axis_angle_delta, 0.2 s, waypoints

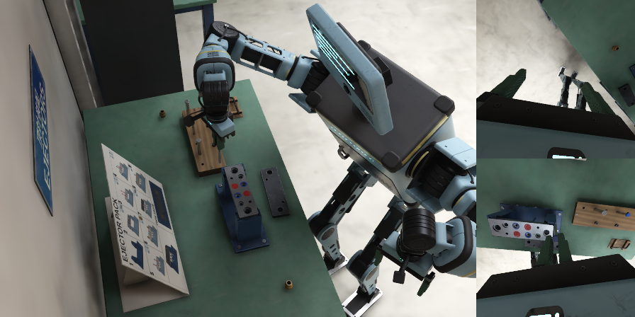R 461 -262 251, 0 -1 -100, -7 -100 1, 11. L 388 372 278, -1 0 -100, 17 -99 -1, 110. Base. Camera 1078 646 1510, -38 -51 -77, -79 62 -1

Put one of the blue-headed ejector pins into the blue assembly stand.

right position: 1.2 5.1 0.8; rotation: 0.71 -0.70 0.06 0.3; gripper: 0.0
left position: 0.0 0.0 0.0
base: 0.0 0.0 0.0
